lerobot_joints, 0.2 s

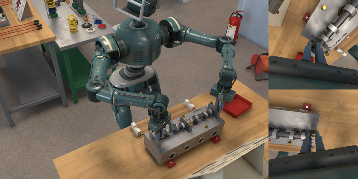R joints 89 35 -86 79 89 -93 24, 545 -197 180, 0 1 -100, 34 -94 -1, 12. L joints 90 33 -87 79 89 -93 -22, 543 178 181, 0 0 -100, -93 -38 0, 12. Torso joints 420. Base. Camera 1218 -696 1162, -67 37 -64, 50 87 -2
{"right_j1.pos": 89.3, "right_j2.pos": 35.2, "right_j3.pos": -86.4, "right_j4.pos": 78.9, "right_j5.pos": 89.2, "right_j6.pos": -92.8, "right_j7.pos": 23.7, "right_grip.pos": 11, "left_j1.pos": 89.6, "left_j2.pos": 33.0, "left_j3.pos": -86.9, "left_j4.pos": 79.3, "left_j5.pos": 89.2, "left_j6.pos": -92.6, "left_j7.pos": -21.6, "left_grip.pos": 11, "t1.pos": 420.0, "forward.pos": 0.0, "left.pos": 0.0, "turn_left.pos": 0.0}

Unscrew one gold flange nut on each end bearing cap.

{"right_j1.pos": 90.0, "right_j2.pos": 35.4, "right_j3.pos": -86.3, "right_j4.pos": 79.2, "right_j5.pos": 89.7, "right_j6.pos": -93.5, "right_j7.pos": -3.8, "right_grip.pos": 0, "left_j1.pos": 90.9, "left_j2.pos": 33.3, "left_j3.pos": -87.6, "left_j4.pos": 79.5, "left_j5.pos": 90.6, "left_j6.pos": -92.7, "left_j7.pos": 5.4, "left_grip.pos": 0, "t1.pos": 413.6, "forward.pos": -0.1, "left.pos": -0.1, "turn_left.pos": 0.0}
